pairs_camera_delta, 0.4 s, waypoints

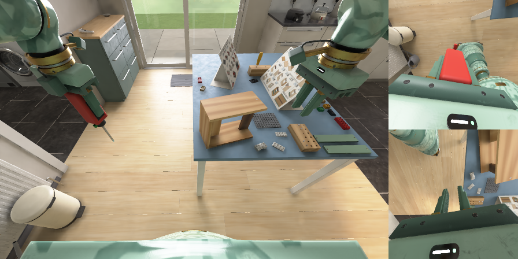R 282 -57 382, 1 64 77, -22 -75 62, 22. L -280 -55 393, 0 64 77, 96 22 -17, 42. Base. Head 0 50. Camera 712, 0 -64 -77

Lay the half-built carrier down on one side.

R: position x=-4 y=-1 z=+0 rotation rx=-0.1 ry=+0.1 rz=-0.1 | L: position x=-4 y=+0 z=+1 rotation rx=-0.1 ry=+0.1 rz=-0.1 grip=-10 | base forward=+35 left=+55 turn_left=-7.4
